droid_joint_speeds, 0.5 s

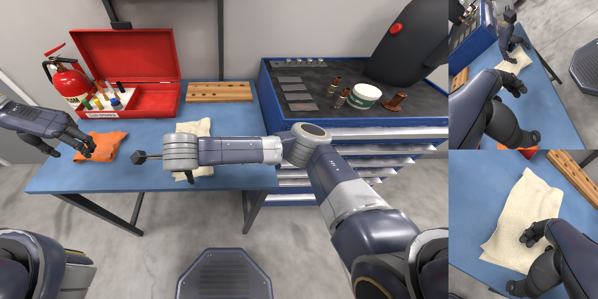R joints -6 74 -80 98 44 -104 90, 387 105 871, -10 -1 -99, 99 7 -10, 65, tips 15 7 124, 23 87 125, 6 86 126, -9 41 66, -21 39 59. L joints 86 91 -69 83 127 -105 -76, 363 392 1000, 0 0 -100, -8 100 0, 65, tips 15 -7 124, 24 -86 125, 7 -87 125, -10 -41 66, -21 -39 59. Torso joints 485. Base. Head 0 52. Camera 108 2 1340, 61 0 -79, 0 -100 0

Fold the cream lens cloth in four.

[-0.02, -0.04, -0.01, 0.10, -0.02, -0.07, 0.09, 0.32, 0.000, 0.000, 0.000, 0.000, 0.000, 0.000, 0.000, 0.000, 0.000, 0.000, 0.000, 0.000, 0.000, 0.000, 0.000, 0.00, 0.00, 0.00, 0.00, 0.00, 0.00, 0.00, 0.33, 0.000, 0.000, 0.000, 0.000, 0.000, 0.000, 0.000, 0.000, 0.000, 0.000, 0.000, 0.000, 0.000, 0.000, 0.000, 0.000, 0.000, 0.000, 0.000, 0.00, 0.00]
